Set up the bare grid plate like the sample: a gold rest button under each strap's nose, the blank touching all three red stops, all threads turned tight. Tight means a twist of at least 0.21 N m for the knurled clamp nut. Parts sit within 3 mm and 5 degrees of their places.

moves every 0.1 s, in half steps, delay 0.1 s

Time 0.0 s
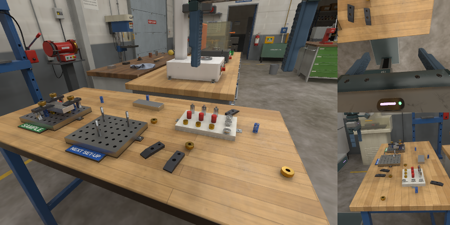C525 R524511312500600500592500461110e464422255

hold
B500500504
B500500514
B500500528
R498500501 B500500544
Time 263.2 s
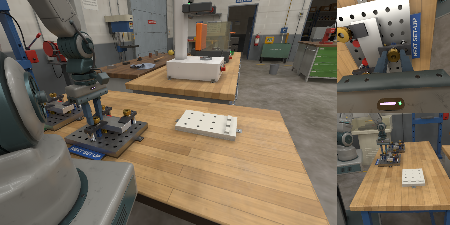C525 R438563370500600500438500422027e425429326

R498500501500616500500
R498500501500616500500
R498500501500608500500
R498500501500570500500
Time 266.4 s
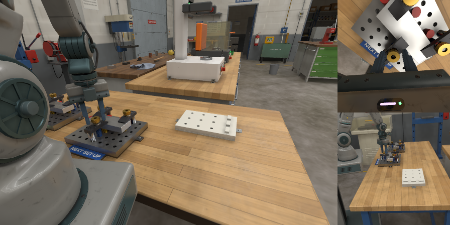C525 R437563370500600500574500567038e446428329

R500500500500384500500
R502500499500384500500
R500500500500384500500
R499500498500384500500
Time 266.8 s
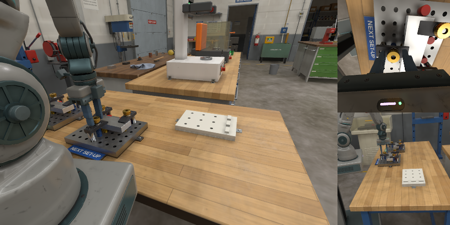C525 R437564370500600500503500600038e451428329

R499500498499384498500
R500500500499384498500
R500500500500386500500
R502500499500386500500
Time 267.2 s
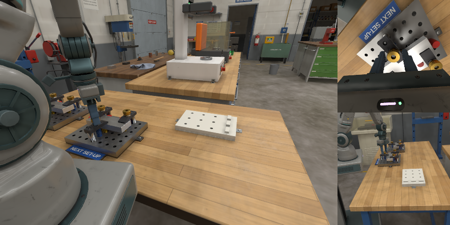C525 R437564370500600500430500571038e457429330

R501500497500384500500
R499500498500384500500
R500500500500384500500
R502500499499392498500
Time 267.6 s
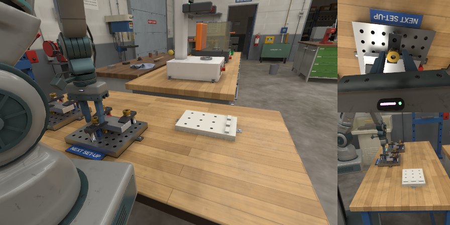C525 R437563370500600500400500500038e465430331

R500500500499428498500
hold
R500500500
R500500500499502503462
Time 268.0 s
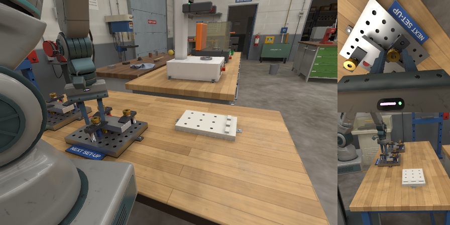C525 R437563370501600500409501459038e468431331

hold
R500500500500500500500
hold
hold
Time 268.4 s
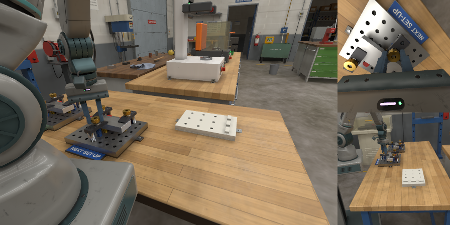C525 R437563370500600500409500459027e468432331

hold
R500500500500544500500
R498500501500590500500
R498500501500616500500
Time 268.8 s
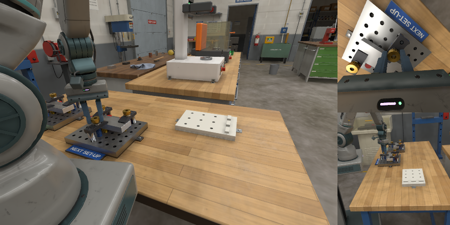C525 R437563370500600500401500486027e465431331

R498500501500616500500
R498500501502616499500
R498500501503616501500
R498500501501616502500
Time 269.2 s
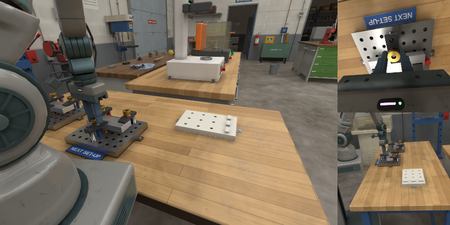C525 R437563370500600500421500562027e458429330

R498500501501616502500
R499500503501616502500
R499500503501616502500
R499500503503616501500
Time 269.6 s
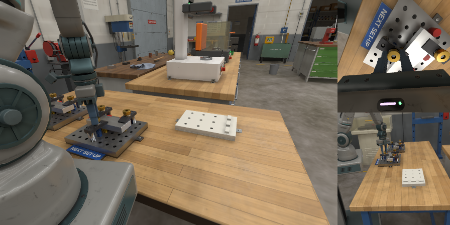C525 R437564370500600500490500599027e452428329

R499500503502616499500
R499500503502616499500
R499500503503616501500
R501500502503616501500
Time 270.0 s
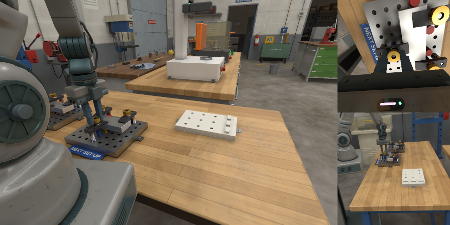C525 R437564370500600500564500577027e447428329

R501500502502616499500
R501500502500616500500
R501500502500616500500
R501500502500616500500e469500497
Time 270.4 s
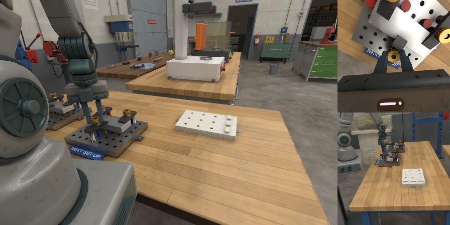C525 R437564370500600500600500507027e442427328

R501500502500616500500
R500500500500616500500
R500500500500616500500
R500500500500616500500
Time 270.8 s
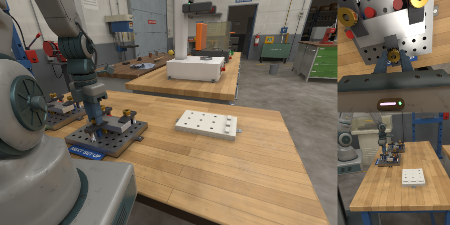C525 R437564370500600500574500433027e436428328

R500500500500616500500
R500500500500616500500
R500500500500616500500
R500500500500616500500
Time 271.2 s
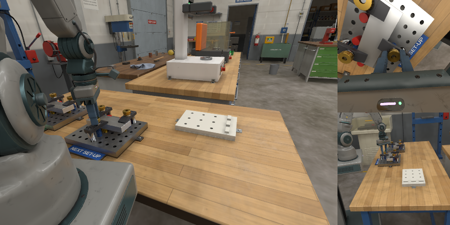C525 R438564370500600499503499400027e431428327

R500500500500616500500
R500500500500616500500
R500500500500616500500
R498500501500616500500
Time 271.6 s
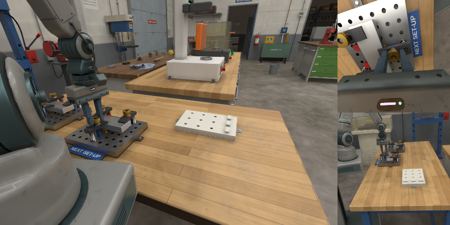C525 R438564370500600499430500428027e425429327

R498500501500616500500
R498500501500616500500
R498500501500608500500
R498500501500572500500
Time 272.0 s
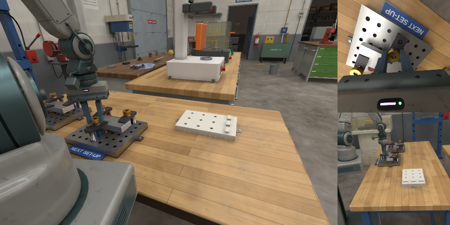C525 R438564370500600500400500499027e418431326

hold
hold
hold
R498500501500498500511
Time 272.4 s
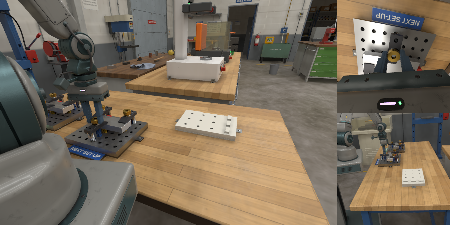C525 R438564370500600500401500512027e416432326

hold
hold
hold
R502500499500476500500
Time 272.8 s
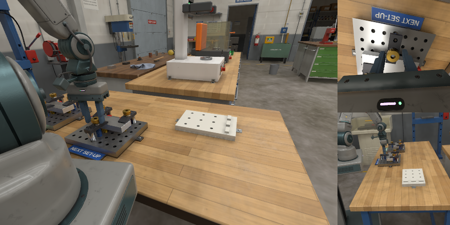C525 R437564370500600500401500512038e416432326

R502500499500434500500
R502500499500398500500
R502500499500384500500
R500500500500384500500
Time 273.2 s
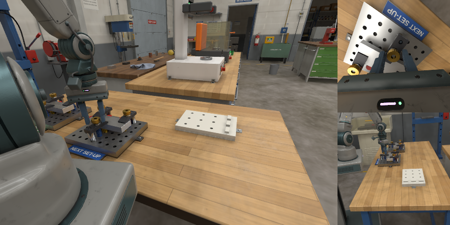C525 R437564370500600500411500455038e422430327

R500500500500384500500
R500498500500384500500
R502498499500384500500
R502500499500384500500
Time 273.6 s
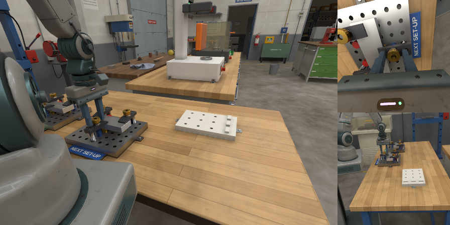C525 R437564370500600500471500404038e429429327

R500500500500384500500
R500500500500386500500
R500500500500386500500
R500500500500384500500
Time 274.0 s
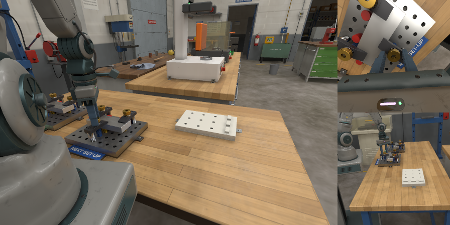C525 R437564370500600500548500412038e435428328

R501500502500384500500
R501500502500384500500
R500500500500384500500
R500500500499384498500
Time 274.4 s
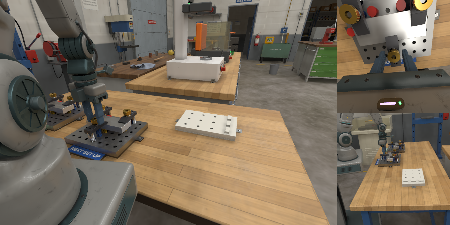C525 R437564370500600500597500474038e440428328

R500500500499384498500
R500500500500384500500
R500500500500384500500
R500500500500384500500
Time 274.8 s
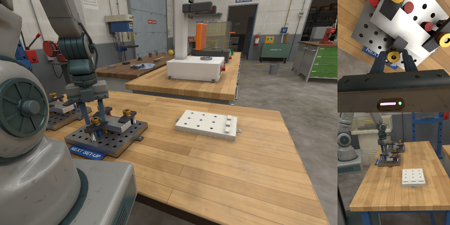C525 R437564370500600500586500551038e445428329

R498500501499384498500
R500500500500386500500
R500498500500386500500
R500500500500384500500
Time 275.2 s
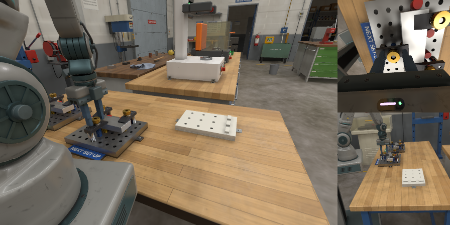C525 R437564370500600500523500597038e450428329

R500500500499384498500
R499500498499384498500
R499500498500384500500
R499500498500384500500
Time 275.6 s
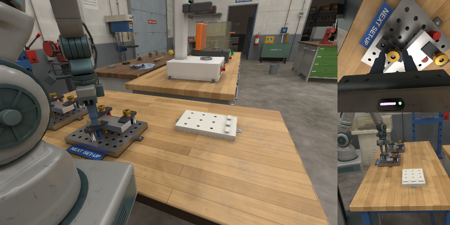C525 R437564370500600500446500584038e455429330

R502500499500384500500
R502500499500384500500
R500500500500386500500
R500500500499386498500e530508506
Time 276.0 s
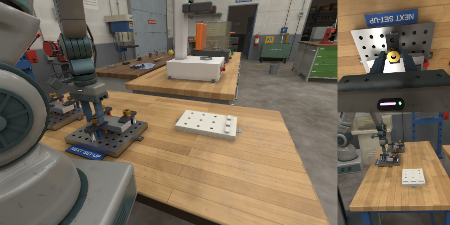C525 R437564370500600500402500519038e462430331

R500500500499384498500
R500500500500408500500
R502500499500450500500
hold
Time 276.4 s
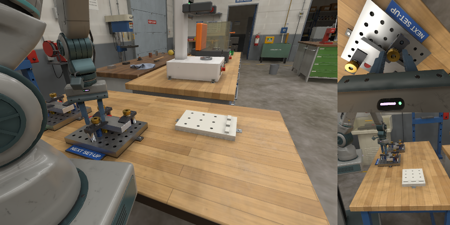C525 R437564370500600500409500459038e468432332

hold
R500500500500502500462
hold
hold
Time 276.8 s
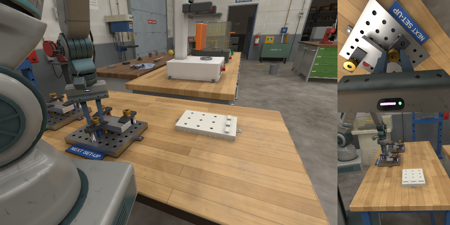C525 R437564370500600500409500459027e468432332

hold
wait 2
R498500501501544502500
R498500501501588502500
R498500501501614502500
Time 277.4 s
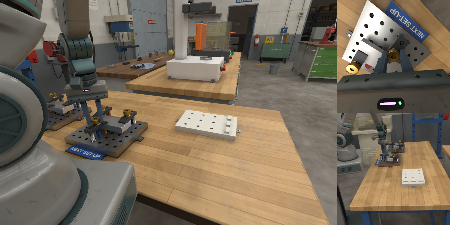C525 R437564370500600500401500486027e465431331

R498500501501616502500
R498500501501616502500
R498500501501616502500
R499500503501616502500
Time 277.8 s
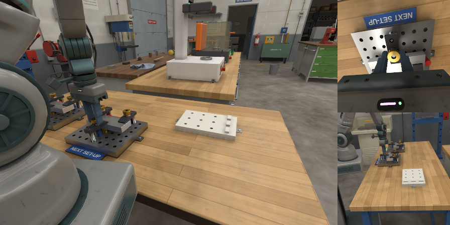C525 R437564370500600500421500561027e458429331

R499500503501616502500
R499500503503616501500
R499500503503616501500
R499500503503616501500
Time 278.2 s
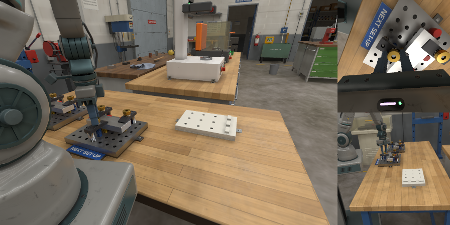C525 R437564370500600500489500599027e452428330

R499500503503616501500
R501500502503616501500
R501500502502616499500
R501500502500616500500
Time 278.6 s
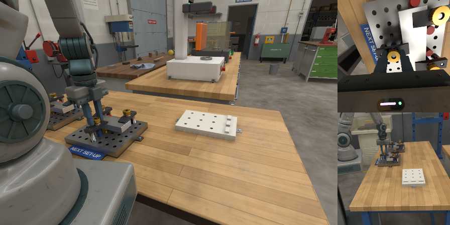C525 R437564370500600500564500577027e447428329

R501500502500616500500
R501500502500616500500
R501500502500616500500
R501500502502616499500
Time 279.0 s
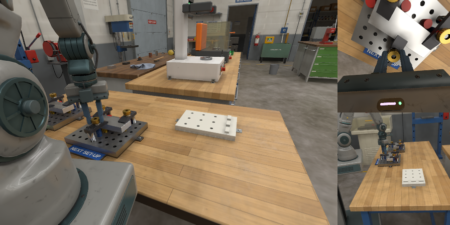C525 R437564370500600500600500507027e442428329

R501500502502616499500
R500500500500616500500
R500500500501616502500
R500500500501616502500
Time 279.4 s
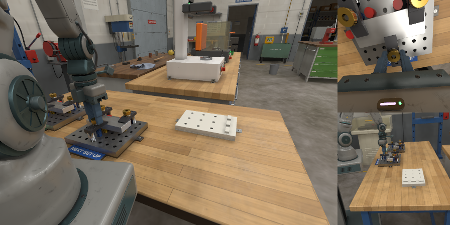C525 R437564370500600500574500433027e437428328

R500500500500616500500e466502496
R500500500500616500500
R500500500500616500500
R500500500500616500500
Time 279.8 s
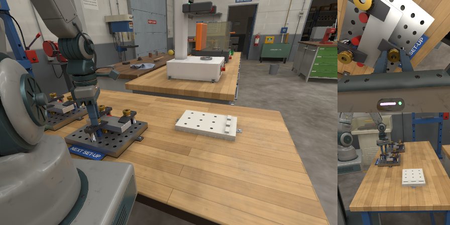C525 R438564370500600499504499400027e431429328

R500500500500618500500
R500500500500618500500
R498500501502618499500
R498500501500618500500
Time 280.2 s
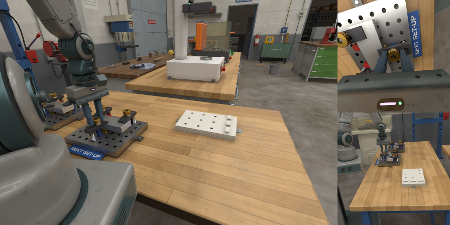C525 R438564370500600500431500428027e425430327

R500500500500618500500
R499500498500618500500
R499500498500612500500
R497500499500574500500
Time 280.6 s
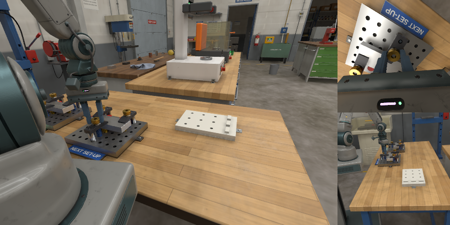C525 R438564370500600500400500498027e417432326

hold
hold
hold
R497502499500502500511
hold
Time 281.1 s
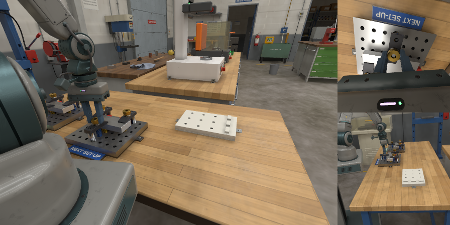C525 R438564370500600500401500511027e415432326

hold
hold
R502490499
R502472499
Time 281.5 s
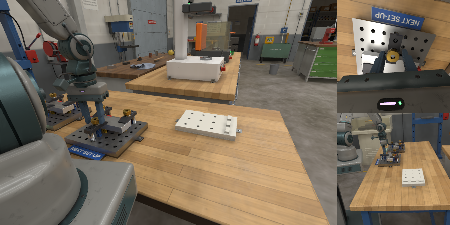C525 R437564370500600500401500512038e415432326

R500446500500492500500
R499420498500476500500
R500404500500464500525e547462414
R502396499500462500500e561464413
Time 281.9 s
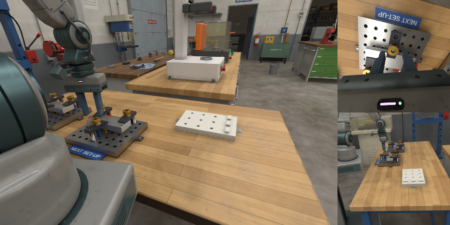C525 R437552370500600500400500502039e422426313

R502406499498462501535e573470428
R502428499497464499500e575478448
R502452499499468498500e565488467
R500474500499480498500
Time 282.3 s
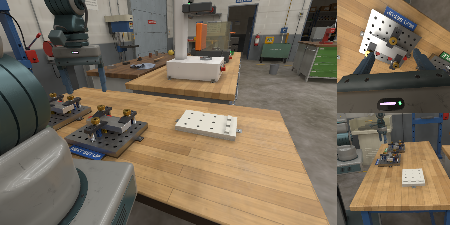C525 R438535370500600500403500477088e436421301

hold
R502498499500498500500
hold
hold
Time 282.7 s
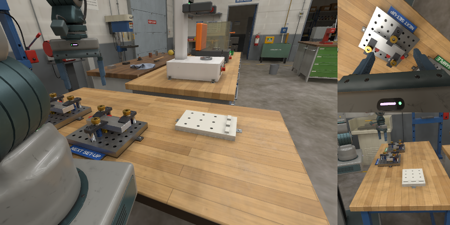C525 R437533370500600500404500470088e438421300

hold
hold
hold
hold
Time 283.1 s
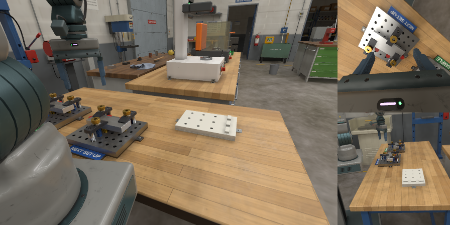C525 R437533370500600500404500470088e438421300

hold
hold
hold
hold
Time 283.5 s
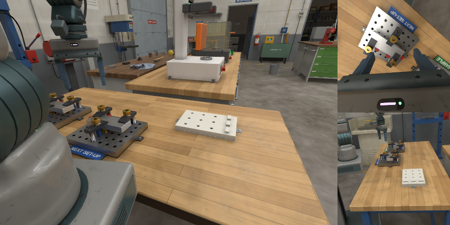C525 R437533370500600500404500470088e438421300

done
